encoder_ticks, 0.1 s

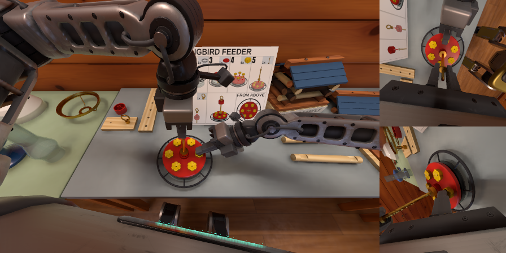R joints 79 44 -103 121 -79 32 -129, 311 12 73, -13 75 -65, 13 -64 -76, 0. L joints 98 29 -83 125 -78 95 -163, 300 63 189, 0 0 -100, -99 -17 0, 17. Torso joints 358. Base. Head 10 52. Camera 113 12 444, 61 10 -78, 17 -99 0
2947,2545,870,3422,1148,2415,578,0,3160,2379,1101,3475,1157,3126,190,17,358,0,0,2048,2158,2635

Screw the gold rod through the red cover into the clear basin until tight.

2946,2539,862,3416,1139,2418,584,0,3160,2380,1101,3473,1158,3127,187,32,357,0,0,2048,2157,2634
